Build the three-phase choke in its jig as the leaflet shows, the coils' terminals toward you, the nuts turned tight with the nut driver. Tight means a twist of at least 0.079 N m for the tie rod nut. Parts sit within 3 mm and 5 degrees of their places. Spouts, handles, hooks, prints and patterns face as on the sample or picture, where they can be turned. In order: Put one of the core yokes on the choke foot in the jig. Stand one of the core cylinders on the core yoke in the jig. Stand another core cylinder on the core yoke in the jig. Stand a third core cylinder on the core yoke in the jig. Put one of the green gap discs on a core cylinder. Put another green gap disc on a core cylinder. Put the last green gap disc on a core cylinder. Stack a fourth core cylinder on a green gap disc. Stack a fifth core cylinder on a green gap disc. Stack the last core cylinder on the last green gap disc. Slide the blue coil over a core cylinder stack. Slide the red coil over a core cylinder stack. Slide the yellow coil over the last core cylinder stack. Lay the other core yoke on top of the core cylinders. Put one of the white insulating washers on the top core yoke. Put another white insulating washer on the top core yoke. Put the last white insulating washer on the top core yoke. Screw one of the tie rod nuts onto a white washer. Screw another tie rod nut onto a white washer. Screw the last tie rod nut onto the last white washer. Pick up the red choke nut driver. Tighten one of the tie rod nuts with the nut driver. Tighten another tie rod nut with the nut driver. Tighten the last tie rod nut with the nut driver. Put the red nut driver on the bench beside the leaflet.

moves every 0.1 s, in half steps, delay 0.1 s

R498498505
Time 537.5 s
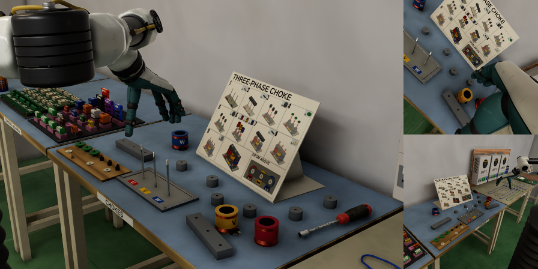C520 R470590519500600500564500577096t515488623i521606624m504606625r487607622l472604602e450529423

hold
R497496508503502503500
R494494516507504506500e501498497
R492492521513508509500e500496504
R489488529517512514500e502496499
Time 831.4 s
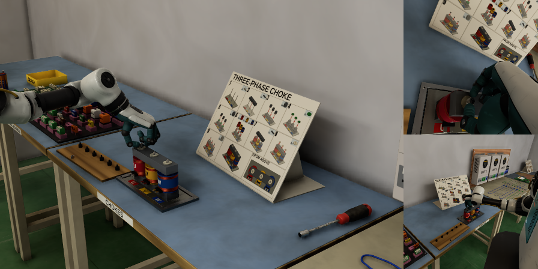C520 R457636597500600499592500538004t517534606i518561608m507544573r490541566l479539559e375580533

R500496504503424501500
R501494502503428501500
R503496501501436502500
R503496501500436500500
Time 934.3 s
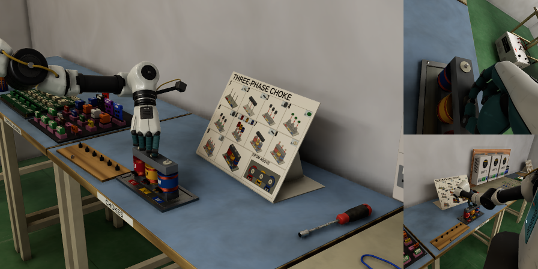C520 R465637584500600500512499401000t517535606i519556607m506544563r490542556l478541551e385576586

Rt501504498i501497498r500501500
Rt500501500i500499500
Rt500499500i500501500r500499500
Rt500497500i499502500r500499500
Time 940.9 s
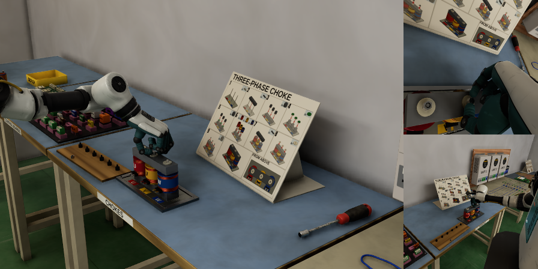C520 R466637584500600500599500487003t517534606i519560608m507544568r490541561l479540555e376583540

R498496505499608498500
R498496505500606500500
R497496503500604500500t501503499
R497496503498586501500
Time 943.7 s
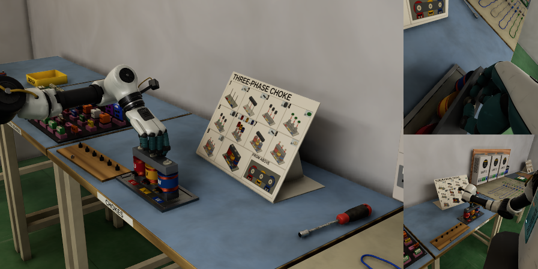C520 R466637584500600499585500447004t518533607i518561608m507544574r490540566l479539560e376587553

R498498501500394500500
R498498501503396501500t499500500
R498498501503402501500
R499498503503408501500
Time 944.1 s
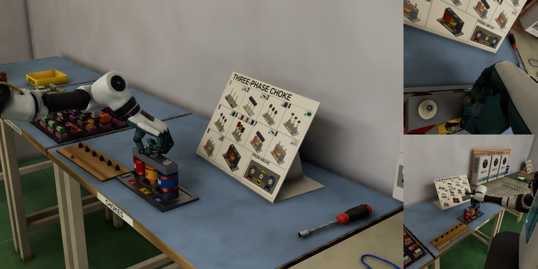C520 R466637584500600499600500510004t518533606i518561607m507544574r490540566l479539560e377580535

R499496503502422499500
R499496503502434499500
R498498501500442500500
R498498501500442500500
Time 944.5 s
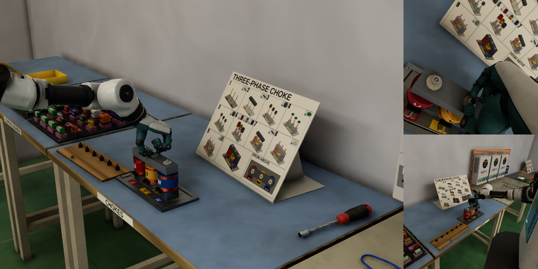C520 R466637585500600500580500559004t517533606i518561608m507544574r490540566l479539560e381568527

R500498500500442500500i500499500
R500496500500442500500
R498496501500442500500
R496496502500446500500
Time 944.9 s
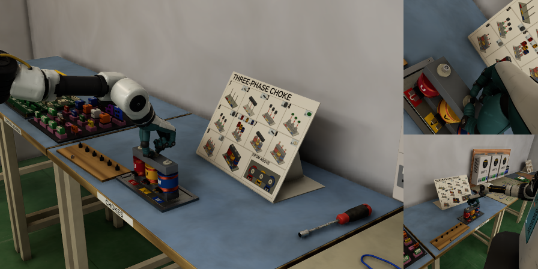C520 R467637584500600500545500589004t517533606i518561608m507544574r490540566l479539560e386565532

R495496502500454500500
R495496502500460500500
R495496502500462500500t500499501i500498500
R496496502500462500500
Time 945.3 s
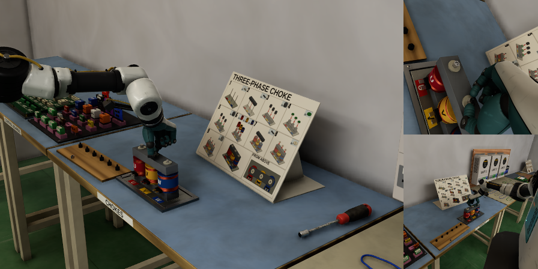C520 R467637585500600500520500598004t517533606i518561608m507544574r490540566l479539560e389567540

R496496500500462500500i500498499
R494498501498474501500t501500500
R492498501498488501500
hold
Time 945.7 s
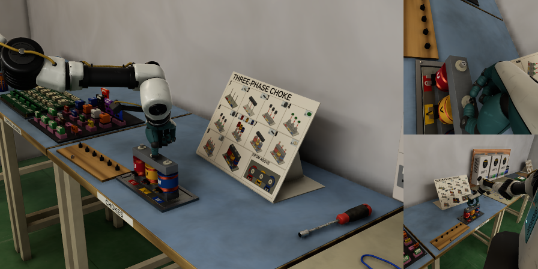C520 R467637585500600500498500600004t518533606i518560608m507544574r490540566l479539560e394565556

Ri500500499
Ri500499500
Rt500502500i500497499m500500499r500501499l500500499
Rm500500497r500500497l500500498
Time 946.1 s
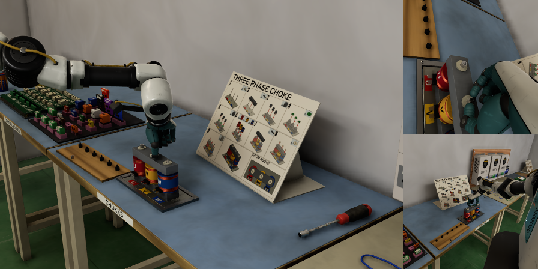C520 R467637585500600500497500600003t518534606i518560608m507544574r490540566l479539560e395564558

R492496497l500500497
Rm500500497r500500497
Rm500500497l500500498
Rr500501498
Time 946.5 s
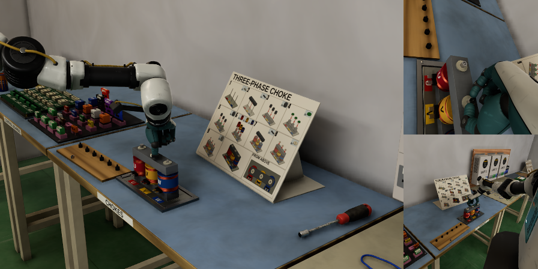C520 R467637585500600500497500600003t517534606i518560608m507544570r490540563l479540557e394564557

hold
hold
R494496496499510498500
R494496496499524498500
R494496496500532500500
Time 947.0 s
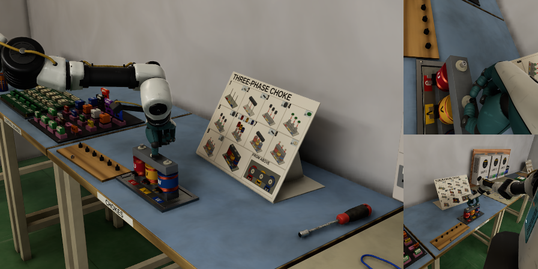C520 R467637585500600500500500600003t517534606i518560608m507544568r490541561l479540556e394565554

R495496498502536499500
R495496498502536499500
R493496499500538500500
R496496500500544500500
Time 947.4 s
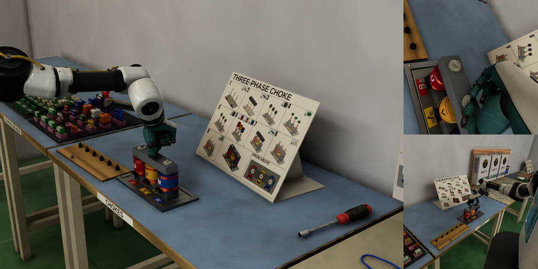C520 R467637585500600500523500597003t517534606i518561608m507544568r490541561l479540556e389567540

R496496500499552498500
R496496500501556497500
R496498500502556499500
R494498501502558499500i501496498l500501499
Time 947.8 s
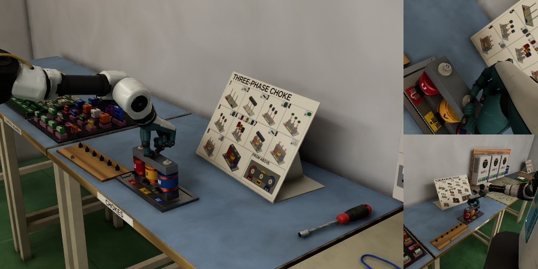C520 R467637584500600499555501583003t517534606i518561608m507544568r490541561l479540556e385565530

R494496501500558500500
R495496502502558499500
R495496502502562499500
R495496502499574498500
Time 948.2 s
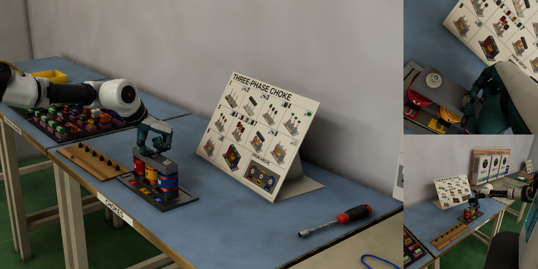C520 R466637584500600500584500555003t517535606i518561608m507544568r490541561l478541555e381568526

R495496502499586498500
R495496502501596497500
R497496503502604499500
R497498503500606500500
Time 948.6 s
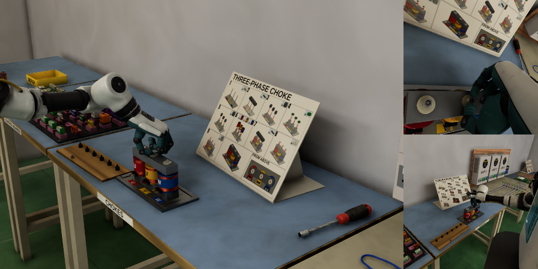C520 R466637584500600500600500490003t517534606i518560608m507544568r490541561l478541555e376583539

R496496506500608500500
R496496506497606499500
R496496506497606499500
R496496506500588500500
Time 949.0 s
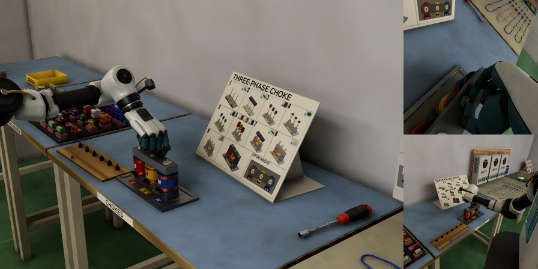C520 R466637584500600501572500430003t516534606i519559607m507544568r490541561l478541555e377588560

R497496503500572500500t501502499
R498496501498560501500
R496496500498552501500
R496496500499530498500i500499500
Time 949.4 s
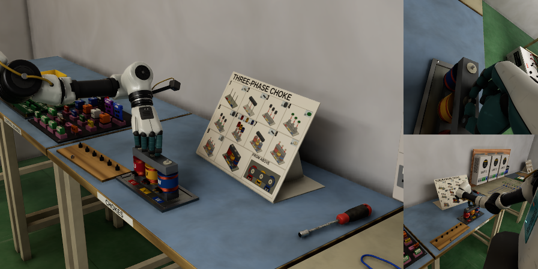C520 R466637584500600500525500403001t517535606i519557607m507544568r490541561l478541555e383580581

R496496500499510498500
hold
Rt500501500
hold
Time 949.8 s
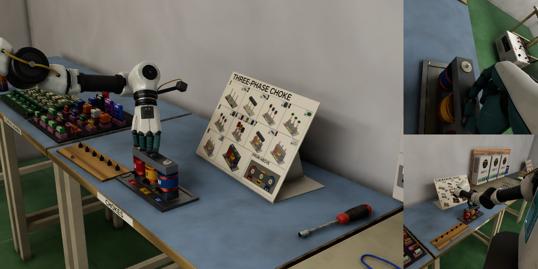C520 R466637585500600500511500401000t517535605i519557607m507544568r490541561l478541555e386575587

Rt500501500
Rt500499500i500501500
hold
Ri500501500
Rt500499500
hold
Ri500501500
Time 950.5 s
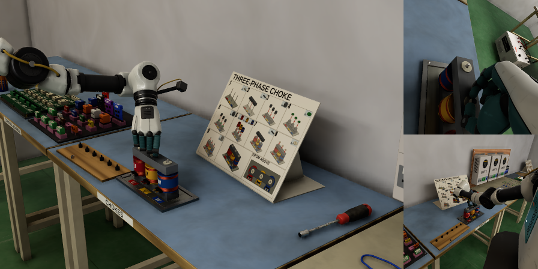C520 R466637585500600500511500401001t517535605i519558607m507544568r490541561l478541555e386575587

hold
R492494497
hold
hold
R497490497t500499500i500501500
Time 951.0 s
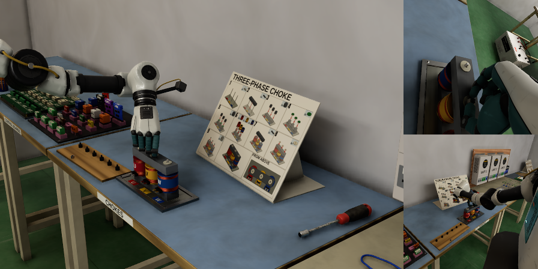C520 R465637584500600500511500401002t517534605i519559607m507544568r490541561l478541555e385576586

R496476500t500496500i499504500
R496462500500498500500
R489462505500484500500m500500502r500500502l500500501
R483468510500470500500t500499501i499502501m500500504l500500502
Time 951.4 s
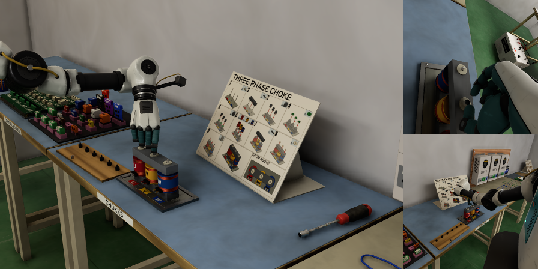C520 R465631585500600500516500401008t517530605i518563607m507544569r490541561l478541555e384578581

R477478513500462500500i500501501m500500504r500499503
R477484513500462500500i500501501m499500503r500500502l500500502
R474490516501462502500m499500502r500500502
R475490518501462502500r500500502
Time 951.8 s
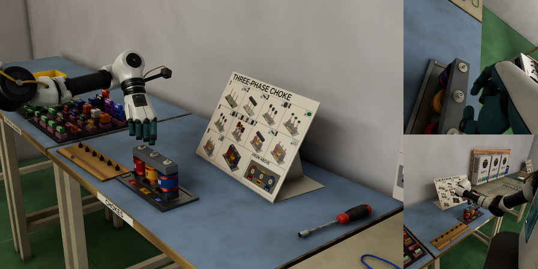C520 R461628588500600500542500409009t517530606i518564608m506544573r490540564l478540557e379586571

R473492519500460500500m500500501l500499501
R473494519502460499500l501499502
R473496519502462499500l501499502
R472496520500462500500
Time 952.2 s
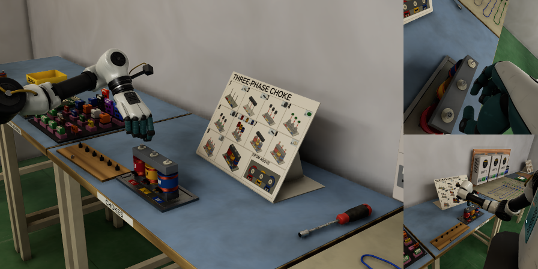C520 R456628591500600500563500423009t517530606i518565608m506543574r490540566l479539559e375589564

R471498522500460500500
R471498522500460500500
R471500522500462500500
R469500523501462502500
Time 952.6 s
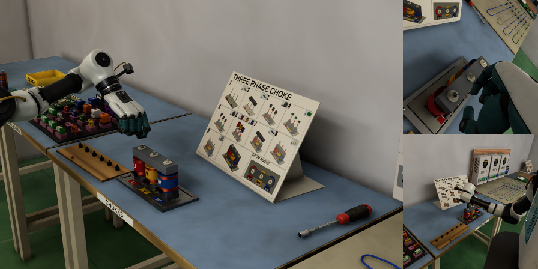C520 R450628596500600500583500444009t517530606i518565608m506543574r490540566l479539560e371592556

R469502523501462502500
R467502524500460500500
R468504526500460500500
R466506527500460500500
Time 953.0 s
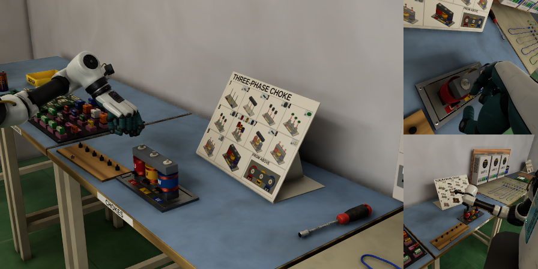C520 R444629600500600500595500469009t517530606i518565608m506543574r490540566l479539560e367594549

R466506527502462499500
R466508527503462501500
R468508526501462502500
R468508526500462500500
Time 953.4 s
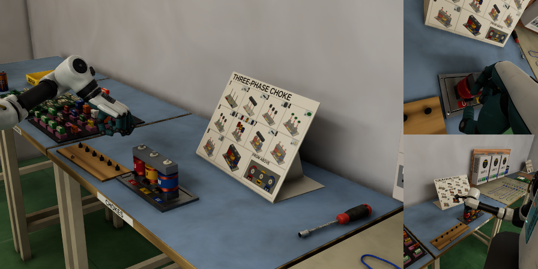C520 R437631606500600500600500497009t517530606i518565608m506543574r490540566l479539560e363594544

R466510527500460500500
R464508527500460500500
R466510527500462500500
R466510527500462500500
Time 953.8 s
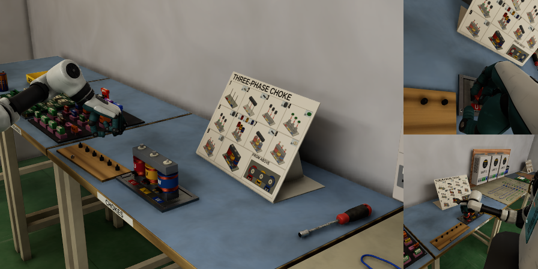C520 R431633611500600500597500525009t517530606i518565608m506543574r490540566l479539560e360595540

R466512527501460502500
R466512527503460501500
R466512527500462500500
R466512527500462500500
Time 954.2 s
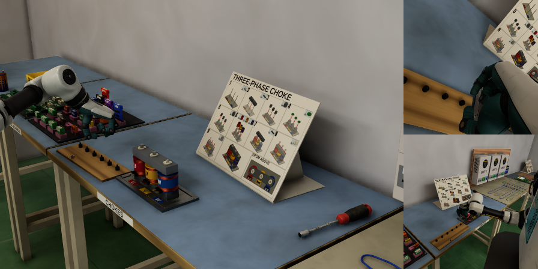C520 R424636616500600500586500552009t517530606i518565608m506543574r490540566l479539560e358595537

R467512528500462500500
R468514526500460500500
R468514526501460502500
R468514526501462502500
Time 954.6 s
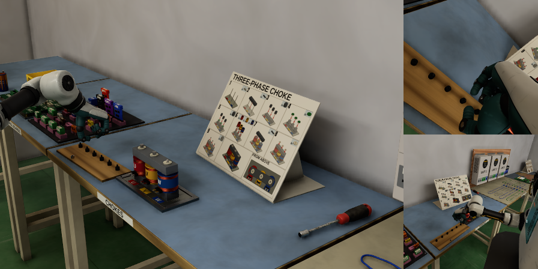C520 R417640622500600499568500574009t517530606i518565608m506543574r490540566l479539560e355597538

R468514526500462500500
R470514525502460499500
R471514524502460499500
R471514522500462500500
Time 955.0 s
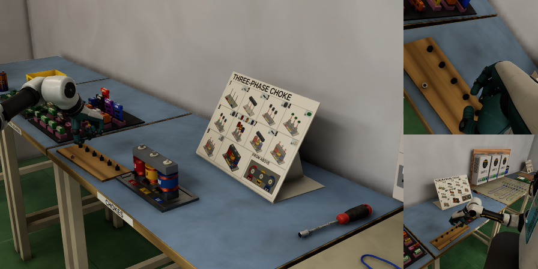C520 R411643627500600500544500590009t517530606i518565608m506543574r490540566l479539560e354598540

R471514522498460501500
R472514521500460500500
R474512521501462502500
R473514519501462502500
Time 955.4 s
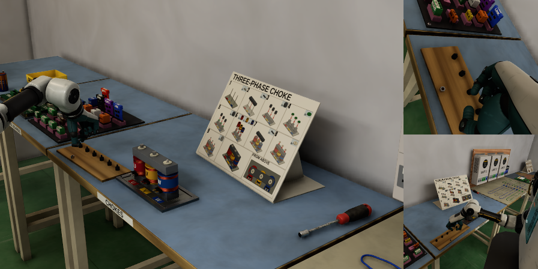C520 R404647631500600500514500599009t517530606i518565608m506543574r490540566l479539560e354600544

R474514521500460500500
R476514520500460500500
R478512519500460500500
R481512515500464500500
